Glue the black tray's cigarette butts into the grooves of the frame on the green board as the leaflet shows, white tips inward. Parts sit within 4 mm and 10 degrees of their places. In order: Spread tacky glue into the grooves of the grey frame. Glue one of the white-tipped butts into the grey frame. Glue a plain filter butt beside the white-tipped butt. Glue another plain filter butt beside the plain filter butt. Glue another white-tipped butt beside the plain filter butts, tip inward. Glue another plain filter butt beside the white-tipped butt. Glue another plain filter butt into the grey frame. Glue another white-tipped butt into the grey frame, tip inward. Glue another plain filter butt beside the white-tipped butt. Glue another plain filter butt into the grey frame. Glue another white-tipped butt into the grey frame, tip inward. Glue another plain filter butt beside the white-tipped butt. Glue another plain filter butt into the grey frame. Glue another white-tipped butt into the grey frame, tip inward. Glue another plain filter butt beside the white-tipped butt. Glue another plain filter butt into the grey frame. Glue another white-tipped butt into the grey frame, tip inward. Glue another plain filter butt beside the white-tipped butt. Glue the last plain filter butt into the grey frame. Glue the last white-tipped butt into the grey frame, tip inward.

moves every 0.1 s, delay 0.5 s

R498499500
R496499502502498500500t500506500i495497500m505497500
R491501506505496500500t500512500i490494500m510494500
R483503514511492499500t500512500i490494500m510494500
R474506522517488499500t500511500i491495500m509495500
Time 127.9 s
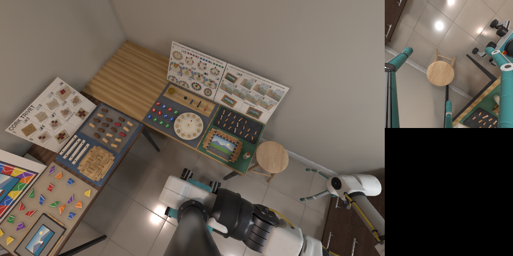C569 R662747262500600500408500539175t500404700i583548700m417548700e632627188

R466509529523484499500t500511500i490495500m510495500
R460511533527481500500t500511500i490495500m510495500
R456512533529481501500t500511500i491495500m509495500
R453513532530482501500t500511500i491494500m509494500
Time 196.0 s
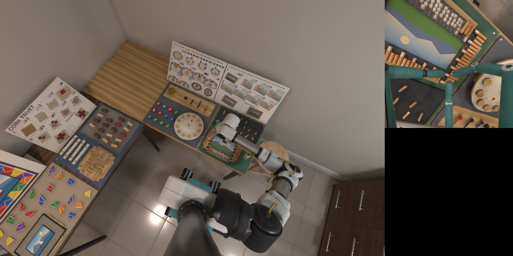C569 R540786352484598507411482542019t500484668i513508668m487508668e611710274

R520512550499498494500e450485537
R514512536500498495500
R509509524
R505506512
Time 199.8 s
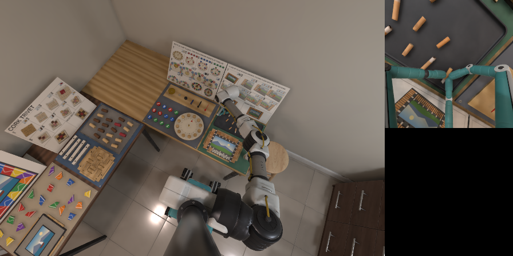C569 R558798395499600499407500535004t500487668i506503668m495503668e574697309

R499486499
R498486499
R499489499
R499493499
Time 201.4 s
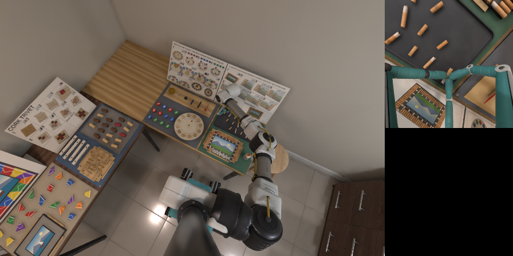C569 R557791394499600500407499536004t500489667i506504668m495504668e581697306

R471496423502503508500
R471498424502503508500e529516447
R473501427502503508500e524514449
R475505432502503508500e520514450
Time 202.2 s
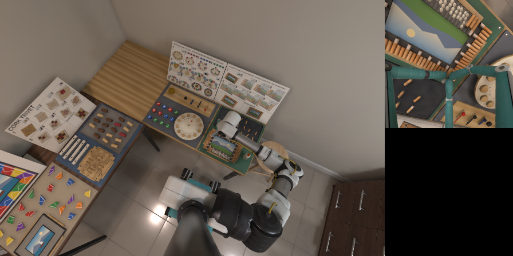C569 R540785349484598509411482542004t500489667i506504668m495504668e611709276

R495520487
R497515493
R498509497
R498504499501500500500
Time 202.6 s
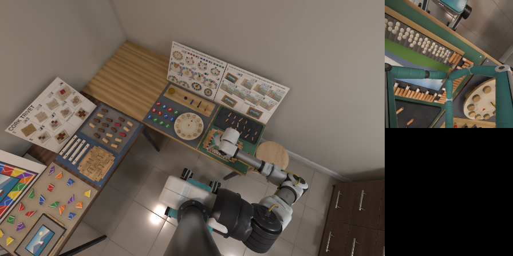C569 R534788332478597512414475545004t500489667i506504668m495504668e616714261

hold
hold
hold
hold
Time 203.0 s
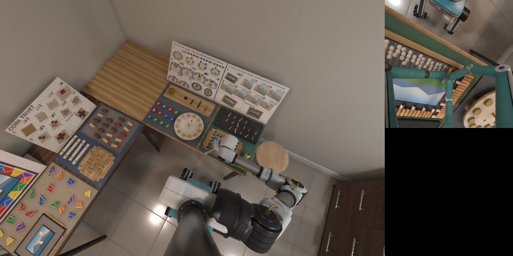C569 R531795326476596512415473545004t500489667i506504668m495504668e615717256

hold
hold
R499500500
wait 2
Rt500503499i497497498m503497498
Rt500500499i501500499m499500499
Rt500497501i506503500m494503500
Rt500496501i508504500m492504500
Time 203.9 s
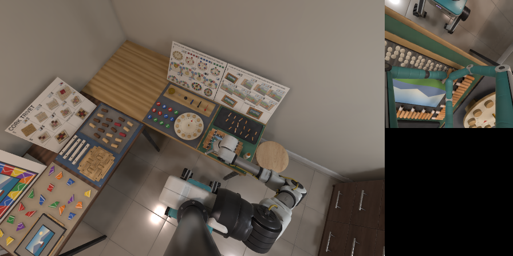C569 R531796327476596513415472545004t500489666i506504667m495504667e615717255

Rt500496501i508503501m492504501
hold
R499495501i503501501m499500500
R500487503
R506477513499502498500i500501500
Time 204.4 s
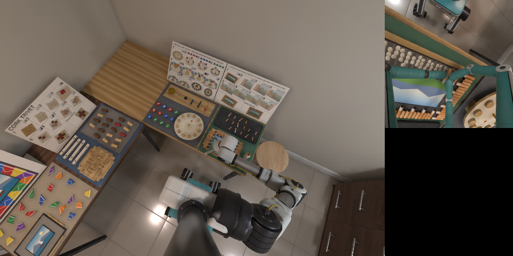C569 R531796327476596513415472545007t500488666i507505667m493505667e615717255

R515470528497505496500i499500500
R524472545496508494500
R532479560495510492500t500501500i499499500
R536489568494511491500
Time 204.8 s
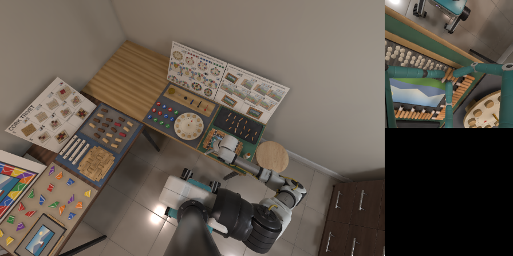C569 R531796327476596513415472545020t500484667i514508667m486508668e615717255

R538495573494511491500
R538500573493511491500
R538504571494511491500
R534508564494511492500e469483548
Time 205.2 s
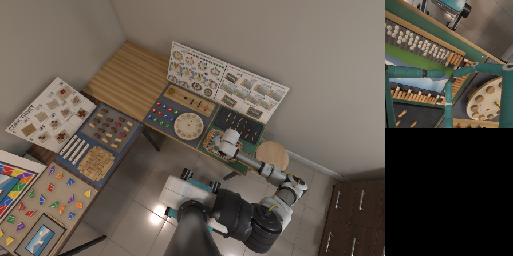C569 R534789332478597513416475548020t500484667i514508668m486508667e615714262

R530511554496509493500
R523512541497507495500
R516512528498505496500
R509508516
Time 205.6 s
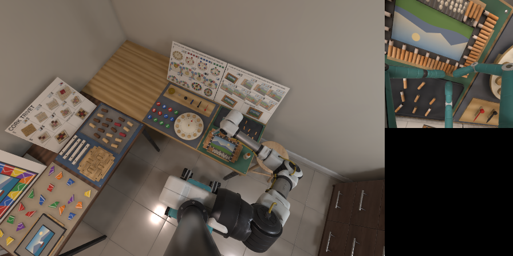C569 R549786357490599507422488561018t500485667i514508667m486508667e609709278

R504504508
hold
R499500500
hold
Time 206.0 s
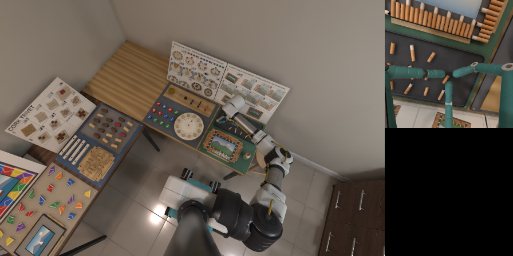C569 R560790376498600500428498569018t500485667i514508667m486508667e599704292

hold
R497503500
R495507501
R494511501
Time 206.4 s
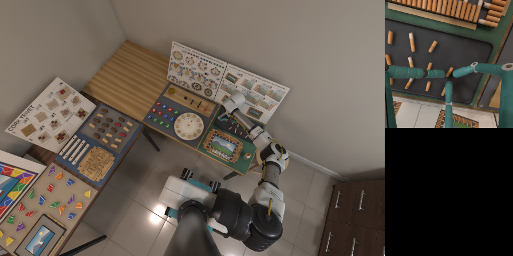C569 R563792380500600499430500571018t500485667i514508667m486508667e595703295

R496512501
R498511500
R499508500
hold
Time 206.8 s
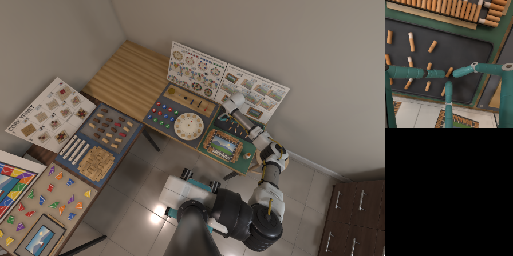C569 R563793380500600500430500571018t500485667i514508667m486508667e595704295

hold
hold
Rt500502500i498499500m502499500
Rt500505500i496498500m504498500
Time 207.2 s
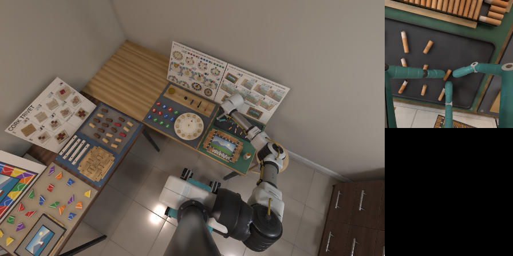C569 R562797380500600500430500571018t500485667i514508667m486508667e592705296

Ri496498500m504498500
Rt500505500i496498500m504498500
Rt500499500i496497500m504497500
Ri496497500m504497500
Ri496497500m504497500
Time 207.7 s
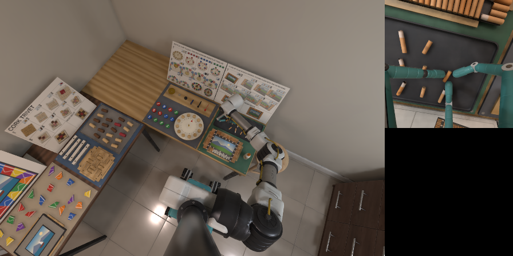C569 R562798380500600500430500571017t500486667i513507667m487508667e592705296

Ri496497500m504497500
Ri499499500m501499500
Rt500503499i497498498m502498498
R499499499t500505497i496497496m504497496
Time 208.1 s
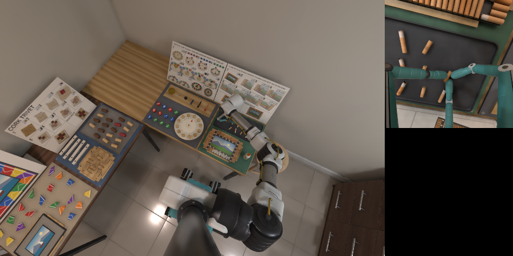C569 R562798381500600500430500571008t500490668i509506668m491506668e592705296

R499495499
R499491499i495497497m505497497
R498488500
R498487500t500504499
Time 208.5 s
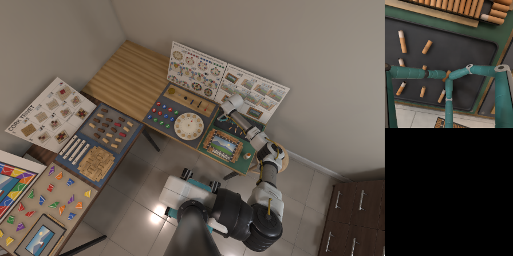C569 R562798381500600500430500571005t500487668i506504668m494504668e592705296

R498487500
R499487499
R499491499
hold
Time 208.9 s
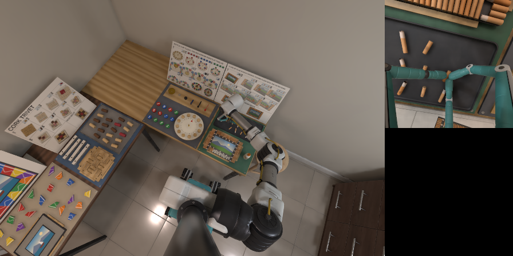C569 R562797380500600500430500571004t500489666i506503667m495504667e592705296

hold
hold
R496494493501499500500
R492489484502498501500
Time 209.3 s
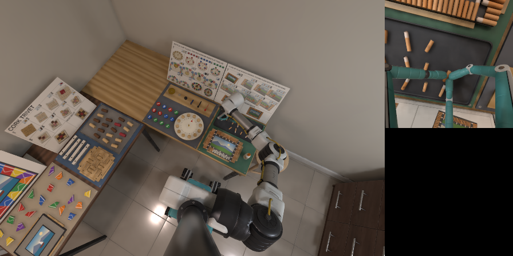C569 R562793381500600500430500571004t500489667i506504668m495504668e594704296

R484485468503495503500
R477483453504493505500e535507466
R471484440505491506500e538509457
R467488431505490507500e537511451
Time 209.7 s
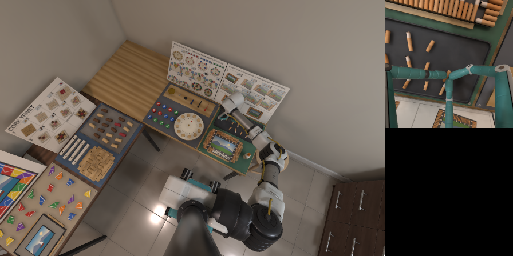C569 R562792380500600500430500571004t500489667i506504668m495504668e594704296

R464492426505489508500e532513448
R463495425505489509500e528513448
R464498428505489509500e523512450
R466501433505490508500e518511453
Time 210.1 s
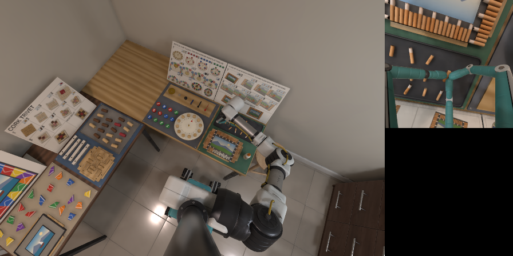C569 R557787370497600504426495567004t500489667i506504668m495504668e601705289

R470509442504491507500
R475516452503492506500
R481522465502494505500
R487524477
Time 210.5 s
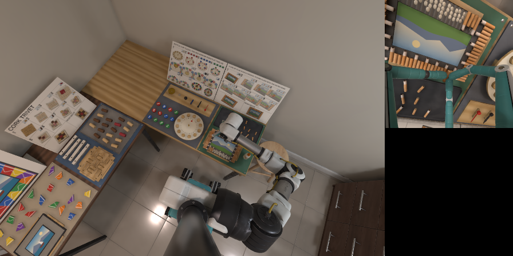C569 R545785347487599510419484557004t500489667i506504668m495504668e612709273

R493522487500498502500
R496517494
hold
hold
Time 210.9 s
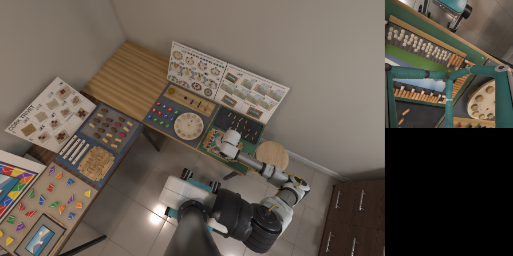C569 R535788329478597513416475547004t500489667i506504668m495504668e617713259

hold
R499500499
hold
hold
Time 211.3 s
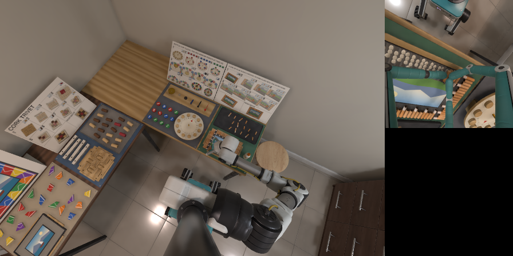C569 R532795325476596512415473545004t500489667i506504668m495504668e616716254

Rt500503498i497497497m503497497
Rt500500499i501500499m499500499
Rt500497501i506503500m494503500
Rt500496501i508504500m492503500
R499499500t500496501i508504501m492503501
Rt500498500i504502500m494503501
Rm496502501
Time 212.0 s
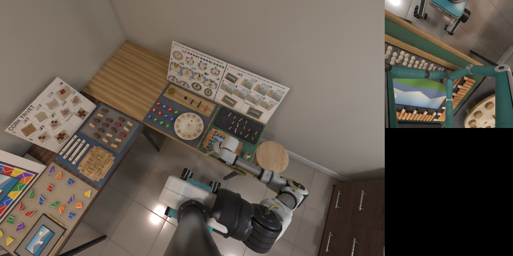C569 R532796324476596512415473545004t500489667i506504668m495504667e616717254

hold
R499496501i499500500
R500489501
R505479508500502498500m501500500
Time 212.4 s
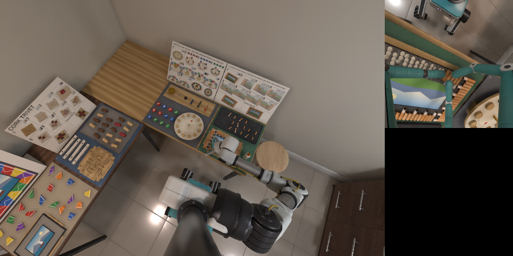C569 R532796324476596512415473545016t500485667i512507667m488507667e616717254

R514470517499505496500m502499500
R525470531497509494500
R535479544495512493500
R542488553494515491500
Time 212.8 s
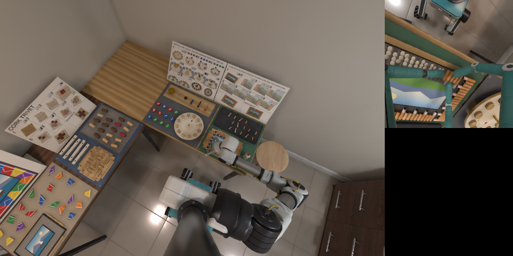C569 R532796324476596512415473545021t500484667i514508667m484509668e616717254

R545496558493516491500m501500500
R545501557493516491500
R543505555493515492500
R538508548494513492500e484489536
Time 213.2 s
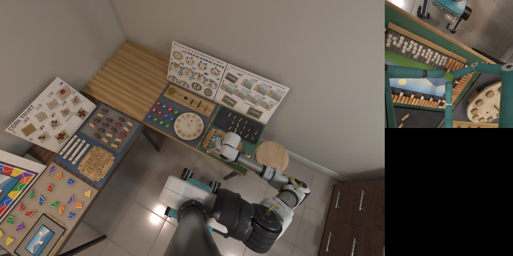C569 R537788329479597513416476549019t500484667i513508667m486508668e617714258

R532511540495511494500
R524513530496508495500
R516512520498505496500
R509508512499503497500
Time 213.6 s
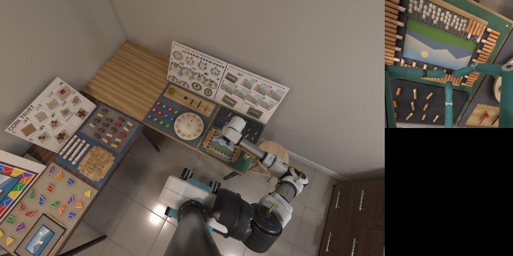C569 R552786347490599508425488565019t500484667i513508667m487508668e615710269

hold
hold
hold
hold
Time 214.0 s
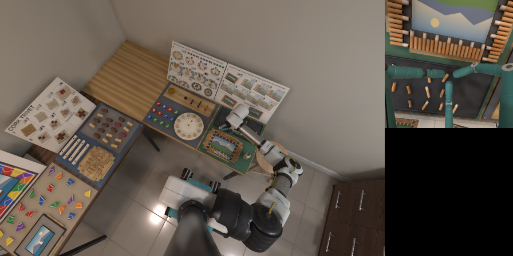C569 R564790361498600501434498575018t500484667i513508667m487508668e609707280

R499499499
R499500499
R498503501
R496507502500500501500
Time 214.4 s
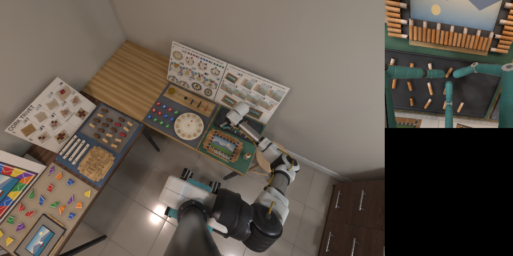C569 R567792364500600500435500576018t500484667i513508667m487508668e607707282

R496511502
R497512501
R498511500
R498508500
hold
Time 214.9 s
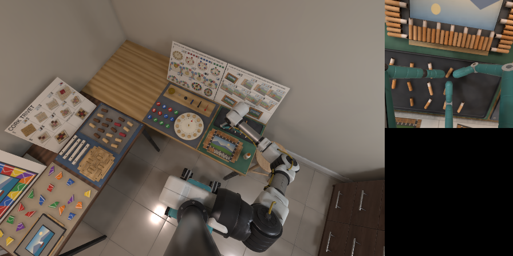C569 R567793364500600500435500576018t500484667i513508667m487508668e607707282

hold
hold
hold
Rt500505500i496497500m504497500
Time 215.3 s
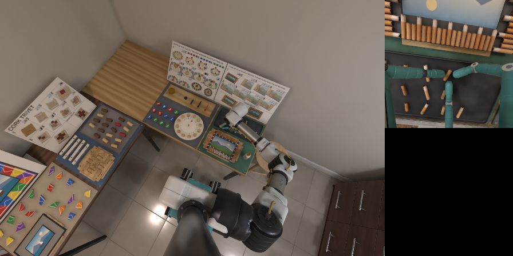C569 R566797365499600500435500576018t500484667i513508667m487508668e605708283

hold
Rt500505500i496497500m504497500
Rt500500501i496497500m504497500
Rt500499500i496497500m505497500
Ri496497500
Ri495497500m505497500
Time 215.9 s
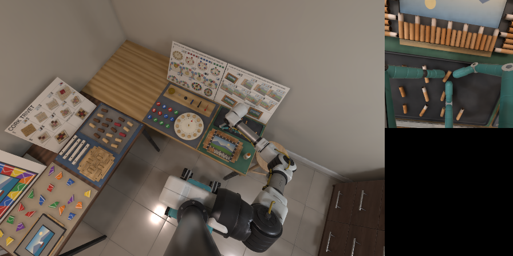C569 R566798365499600500435500576016t500486667i512508667m488507668e604709283

Ri499499499m501499499
Rt500503498i497498497m503498497
Rt500505497i496497496m505497496
R499497499
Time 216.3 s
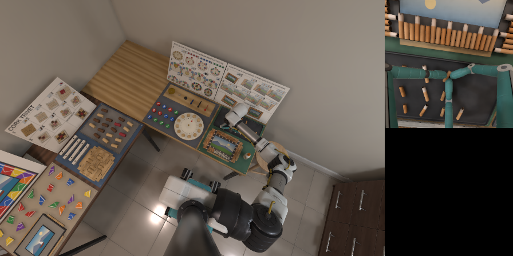C569 R566798365499600500435499576007t500488668i508505668m493504668e605709283

R499493499
R499489500
R499487500
R499487500
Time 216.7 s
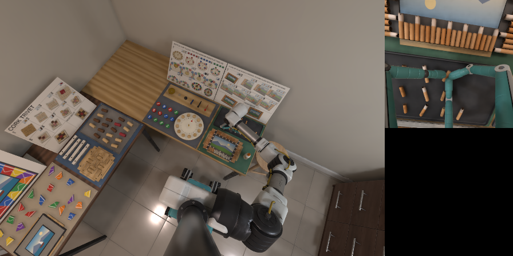C569 R566798365499600500435500576005t500487667i506503668m495503668e605709283

R499487500
R499489500
R499492500
hold
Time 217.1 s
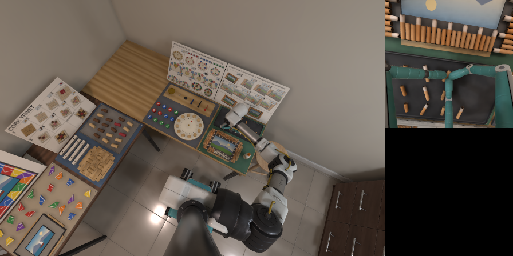C569 R566796365499600500435500576004t500488666i506503667m495503667e605708283

hold
hold
R495494493501499500500
R489488486502497501500
